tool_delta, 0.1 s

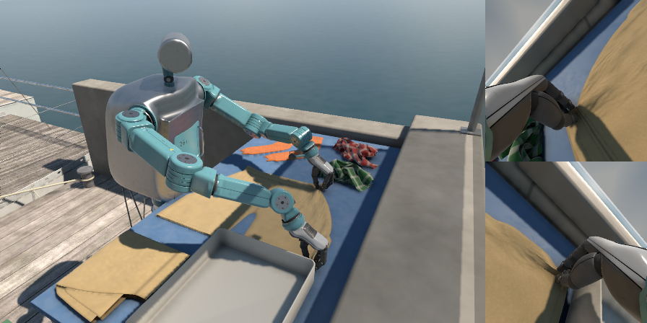R 188 735 770, 0 100 0, 87 0 -50, 3, tips 16 33 125, 22 51 126, 4 51 126. L 300 735 1189, 0 100 0, -87 0 50, 4, tips 15 -31 125, 22 -50 126, 4 -50 126. Base. Camera 752, -1 46 89, 100 3 0

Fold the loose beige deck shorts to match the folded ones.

R499499503500500500497t502524490i497483492m501492495 L499501504499500500496t502475491i497515494m501507495 B500500500
